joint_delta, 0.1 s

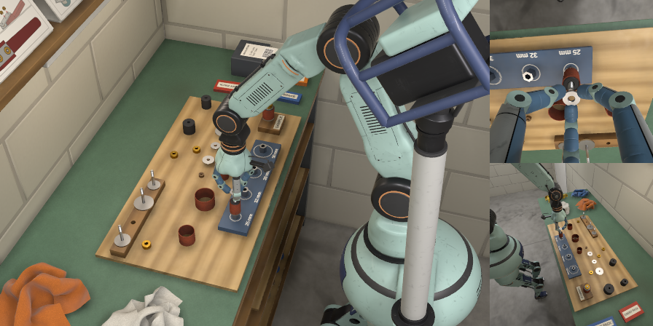R joints 5 12 123 1 37 -61, 375 -34 130, 0 0 -100, 57 82 0, 18, tips 0 -17 146, 14 9 146, -16 9 146. Torso joints 287. Base. Camera 47 1005 1268, 20 -69 -69, -96 -28 0

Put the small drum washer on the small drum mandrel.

R500513506500482500485t500506498i492496496m509496496 B500500500
